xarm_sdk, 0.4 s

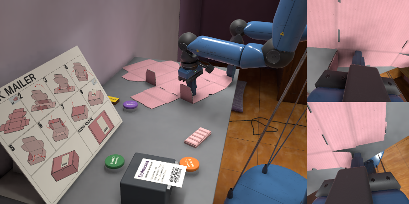R 367 -49 17, 1 7 -100, -20 -98 -7, 0. L 429 183 16, -4 -20 -98, -18 -96 20, 0. Base. Camera -116 1183 575, 53 -71 -47, -80 -60 1
right.set_servo_cartesian([367.0, -49.2, 16.7, -175.9, 0.2, -11.5])
right.set_gripper_position(0)
left.set_servo_cartesian([428.7, 183.0, 15.7, 168.2, 0.1, -10.8])
left.set_gripper_position(0)
base.move(0.0, 0.0, 0.0)

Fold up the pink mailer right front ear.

right.set_servo_cartesian([369.6, -38.5, 29.9, -167.4, 0.1, -11.5])
left.set_servo_cartesian([428.8, 182.9, 12.5, 168.1, 0.1, -10.9])
